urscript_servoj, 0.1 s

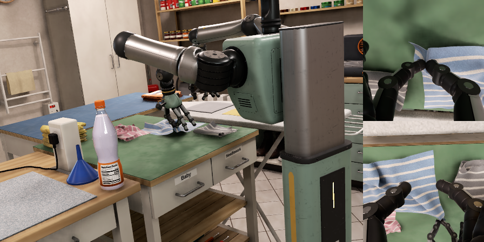R joints 112 5 -127 48 -74 46 -65, 682 -112 997, -4 13 -99, -95 -30 0, 34, tips 0 -26 145, 23 99 133, 0 25 147, -23 102 129. L joints 110 27 -114 96 -65 16 -2, 567 105 922, 4 -13 -99, 95 30 0, 0, tips 0 12 146, 23 -78 145, 0 -4 148, -23 -87 141. Torso joints 685. Base. Camera -897 942 1347, 84 -50 -24, -53 -84 -10
servoj([1.9509, 0.0868, -2.2121, 0.8353, -1.2981, 0.8046, -1.1280]) # right
rq_move(187) # right
set_thumb([0.000, -0.026, 0.145]) # right
set_index([0.023, 0.099, 0.133]) # right
set_middle([0.000, 0.025, 0.147]) # right
set_ring([-0.023, 0.102, 0.129]) # right
servoj([1.9236, 0.4687, -1.9982, 1.6810, -1.1273, 0.2857, -0.0382]) # left
rq_move(255) # left
set_thumb([0.000, 0.012, 0.146]) # left
set_index([0.023, -0.078, 0.145]) # left
set_middle([0.000, -0.004, 0.148]) # left
set_ring([-0.023, -0.087, 0.141]) # left
set_torso([0.685])
set_base([0.000, 0.000, 0.0000])

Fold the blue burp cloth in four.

servoj([1.9493, 0.0868, -2.2120, 0.8351, -1.2969, 0.8032, -1.1273]) # right
rq_move(186) # right
set_index([0.023, 0.103, 0.129]) # right
set_ring([-0.023, 0.103, 0.129]) # right
servoj([1.9381, 0.4852, -2.0114, 1.7227, -1.1151, 0.2871, -0.0276]) # left
rq_move(254) # left
set_thumb([0.000, -0.001, 0.140]) # left
set_middle([0.000, 0.016, 0.137]) # left
set_base([0.000, 0.000, 0.0003])
